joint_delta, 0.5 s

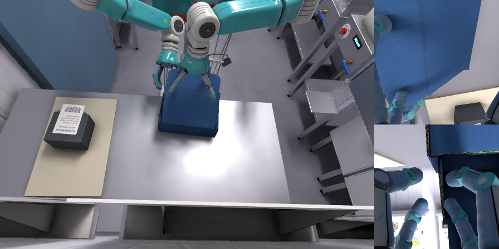R joints 94 34 -112 128 26 -92 93, 450 -128 1012, 83 -7 -55, 47 63 62, 36, tips 0 -28 123, 23 0 123, 0 21 122, -23 0 123. L joints 99 18 -79 71 -87 84 114, 491 -34 1094, 13 -1 -99, 75 66 9, 126, tips 0 97 106, 64 0 123, 0 -63 124, -98 0 106. Torso joints 532. Base. Camera 920 -84 1649, -45 6 -89, -3 100 8

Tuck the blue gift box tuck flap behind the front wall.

R580665392636451587385590t500458501i550500500m500576485r451500500 L497501498504498497503499t500501499i501500500m500498499r500500500 T501
